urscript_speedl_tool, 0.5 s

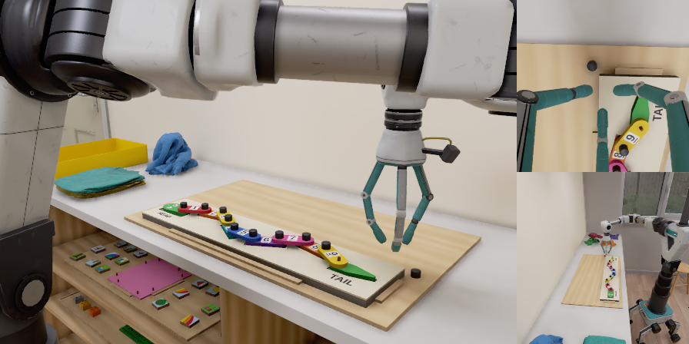R 236 333 738, -1 100 0, -95 -1 -32, 32, tips 0 -23 200, 20 12 199, -20 11 200. Base. Camera 409, -1 26 96, 100 2 0

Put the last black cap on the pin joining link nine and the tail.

speedl(in_tool([0.014, -0.031, 0.051, -0.01, 0.00, 0.17]), a=5)
rq_move(207)
set_thumb([0.000, 0.000, 0.000])
set_index([0.000, 0.000, 0.000])
set_middle([0.000, 0.000, 0.000])
set_base([0.000, 0.000, 0.000])
